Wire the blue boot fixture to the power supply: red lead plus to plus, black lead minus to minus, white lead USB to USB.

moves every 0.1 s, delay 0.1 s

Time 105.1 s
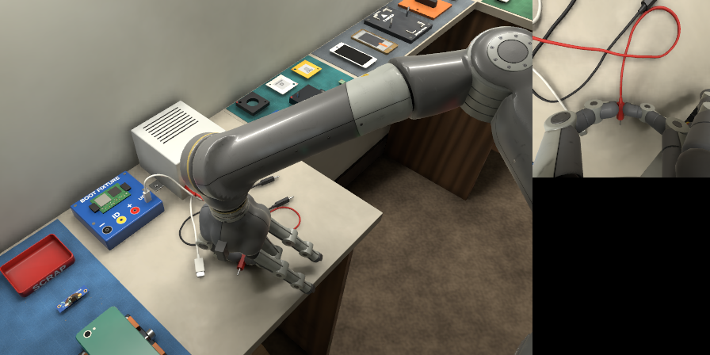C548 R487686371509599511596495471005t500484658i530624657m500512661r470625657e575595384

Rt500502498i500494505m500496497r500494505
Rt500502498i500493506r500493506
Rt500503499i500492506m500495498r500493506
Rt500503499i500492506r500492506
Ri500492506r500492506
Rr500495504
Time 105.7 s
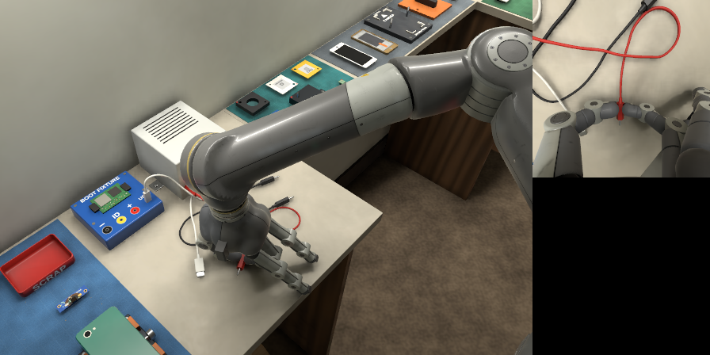C548 R487686371509599511596495471004t500484658i530616664m500511660r470617663e575596384

R500499500i500499501r500498502
R500498500i500503498m500495498r500499500
R500495500i500504497r500502498
R500491500t500503499i500504497r500504497
R500486500m500495497r500503498
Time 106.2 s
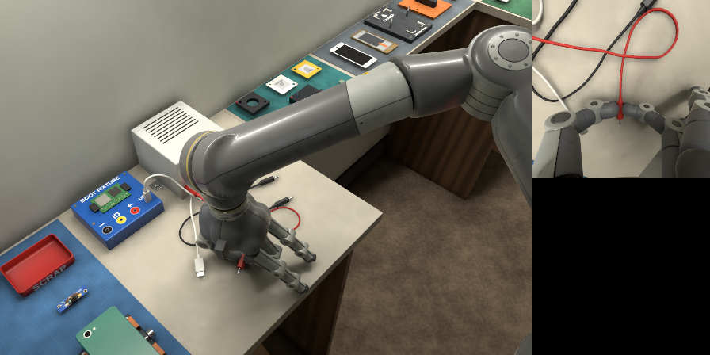C548 R487685371509599511596495471003t500484658i530614666m500511660r470613666e575595383

R500483500t500504498m500494497
R500486500t500505498i500499500e502493498
R500490501m500492496r500499501e501497499
R500495501
Rt500506497i500499501m500490495r500498501
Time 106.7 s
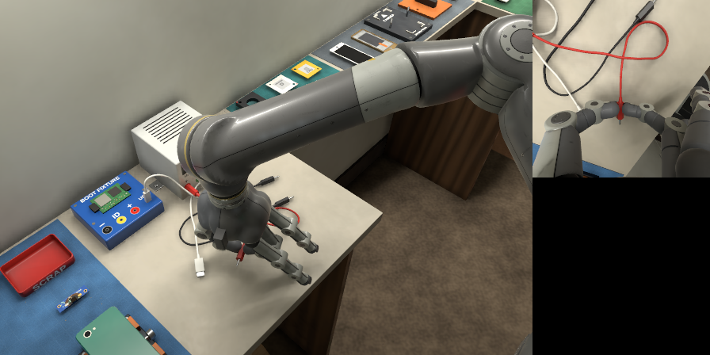C548 R487677371509599511596495471003t500485658i530614665m500511660r470616664e576590382

R500500499i500498502m500490494r500500499
Rt500507496m500489494r500500499
Rt500508496i500497502m500488493r500497502
hold
R499500501t500508495i500497502m500487492r500495504
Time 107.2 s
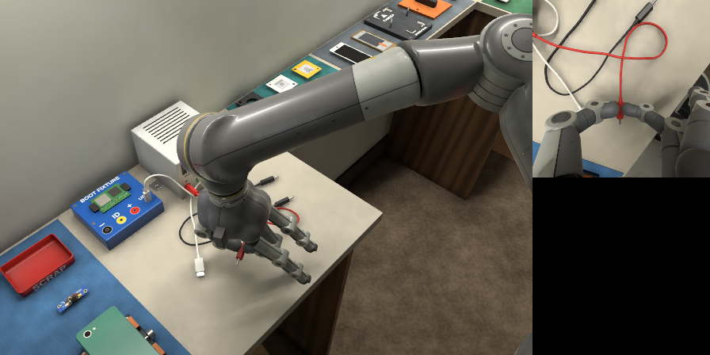C548 R487677371509599511596495471003t500485658i530612667m500511660r470615664e576590382

R495498503503499501500t500509495i500497502m500486492r500495503
R489497505508498502500i500494504m500485491r500493504
R479494508514495504500i500492505r500492505e486494494
R470491513519493505500t500508495i500492505m500487492r500492505e479495492
R461488517523492505500t500507496i500493504m500488493r500492504e471494489
